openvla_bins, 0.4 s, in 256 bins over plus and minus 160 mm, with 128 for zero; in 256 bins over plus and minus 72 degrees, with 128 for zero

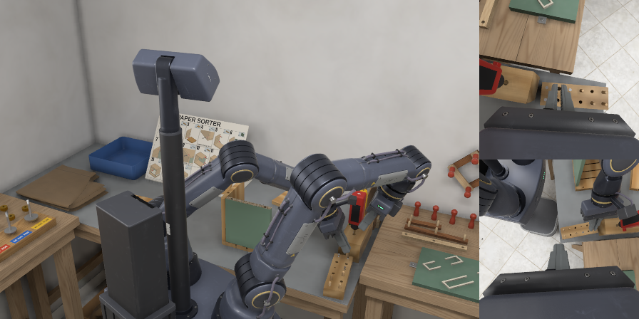R 330 174 1345, -38 73 56, 44 -39 81, 0. L 330 274 1570, 47 85 22, -34 41 -85, 6. Base. Camera 1019, 0 -90 -43

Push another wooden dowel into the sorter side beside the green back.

128 128 128 128 128 128 1 128 73 101 128 128 128 0 128 128 128
